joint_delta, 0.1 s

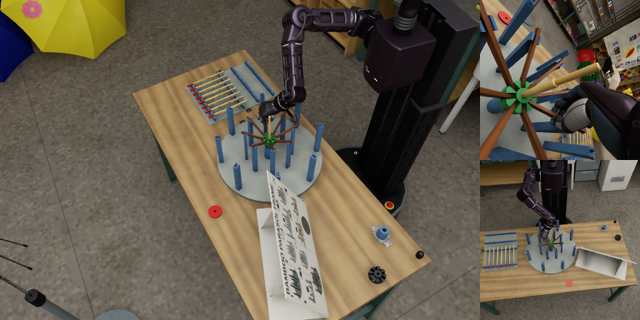R joints 110 5 -132 96 72 -72 104, 532 -39 154, -7 -28 -96, 97 -25 0, 3, tips 12 31 104, 20 46 106, 5 47 105, -8 35 51, -18 34 47. Torso joints 662. Base. Camera 889 922 1310, -14 -57 -81, -95 31 -6

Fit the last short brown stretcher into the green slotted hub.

R496499499497498501501497t501504499i500497499m501497500r500500500l500500500 B500500500
